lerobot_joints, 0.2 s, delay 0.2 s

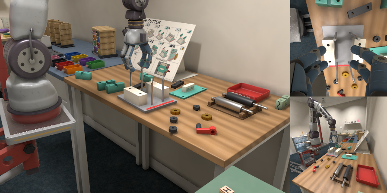R joints -2 11 127 0 41 -5, 695 16 968, 1 0 -100, 99 13 1, 51, tips 19 -33 146, 18 33 146, -18 33 146, -18 -33 146. Torso joints 383. Base. Camera 182 -938 1279, 46 80 -38, 87 -50 0
{"j1.pos": -2.4, "j2.pos": 10.9, "j3.pos": 127.2, "j4.pos": -0.4, "j5.pos": 41.2, "j6.pos": -4.5, "grip.pos": 40, "thumb_x.pos": 18.8, "thumb_y.pos": -33.4, "thumb_z.pos": 146.4, "index_x.pos": 18.4, "index_y.pos": 33.5, "index_z.pos": 146.3, "middle_x.pos": -18.4, "middle_y.pos": 33.4, "middle_z.pos": 146.5, "ring_x.pos": -18.4, "ring_y.pos": -33.0, "ring_z.pos": 146.4, "t1.pos": 382.8, "forward.pos": 0.0, "left.pos": 0.0, "turn_left.pos": 0.0}

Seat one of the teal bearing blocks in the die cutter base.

{"j1.pos": -11.0, "j2.pos": 18.0, "j3.pos": 115.1, "j4.pos": -0.3, "j5.pos": 46.7, "j6.pos": 4.9, "grip.pos": 40, "thumb_x.pos": 18.8, "thumb_y.pos": -33.6, "thumb_z.pos": 146.5, "index_x.pos": 18.4, "index_y.pos": 33.9, "index_z.pos": 147.0, "middle_x.pos": -18.4, "middle_y.pos": 33.3, "middle_z.pos": 146.5, "ring_x.pos": -18.4, "ring_y.pos": -32.9, "ring_z.pos": 146.4, "t1.pos": 382.8, "forward.pos": 0.0, "left.pos": 0.0, "turn_left.pos": 0.0}
